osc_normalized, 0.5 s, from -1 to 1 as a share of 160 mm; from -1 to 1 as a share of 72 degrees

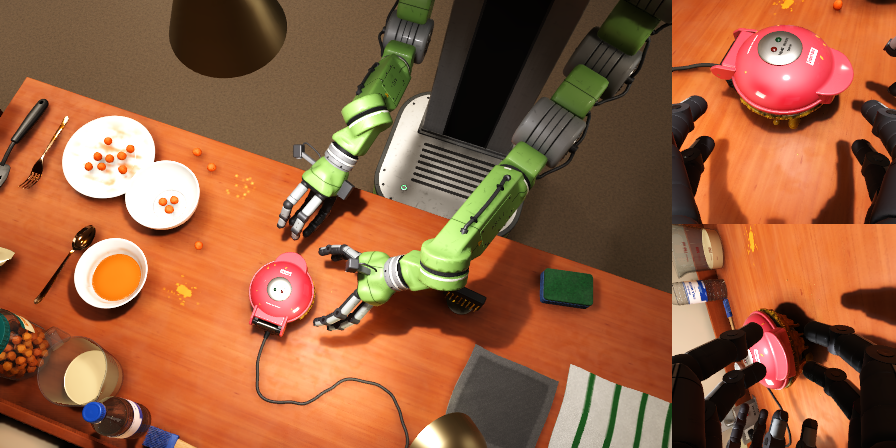R 579 -267 850, 77 -29 -57, -54 20 -82, 31, tips 18 -23 147, 18 23 146, -18 23 146, -18 -23 146. L 671 -163 845, 24 -71 -66, -95 -30 -3, 120, tips 18 68 146, 18 -68 147, -18 -68 147, -18 68 147. Camera 954 -38 1956, -34 -13 -93, -35 94 0

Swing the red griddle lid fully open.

[0.129, -0.065, -0.092, 0.001, 0.001, 0.007, 0.56, 0.000, 0.008, -0.003, 0.000, 0.000, 0.000, 0.000, 0.000, 0.000, 0.000, 0.000, 0.000, 0.075, -0.236, -0.284, 0.000, 0.003, 0.005, -0.79, 0.000, -0.018, 0.003, 0.000, 0.021, 0.007, 0.000, 0.021, 0.007, 0.000, -0.021, 0.007]
